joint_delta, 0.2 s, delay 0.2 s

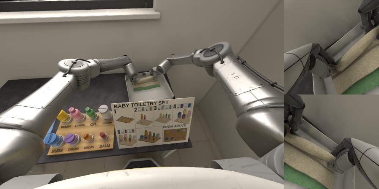R joints 80 32 -115 48 -85 20 -145, 801 -156 46, 1 1 -100, 99 17 1, 2, tips 18 45 133, 25 62 135, 6 64 134, -11 58 131. L joints 76 19 -90 46 -124 46 -113, 781 17 45, 0 0 -100, -100 -6 0, 1, tips 18 -45 133, 26 -62 136, 6 -63 135, -11 -56 132. Torso joints 800. Base. Head -4 52. Camera 133 -6 691, 61 -4 -79, -7 -100 0

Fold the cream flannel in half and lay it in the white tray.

R489491522469524515453498t500510496i499492497m500497499r500500500 L499491508469514491470499t501487495i497512496m500505497r500500500 B500500500
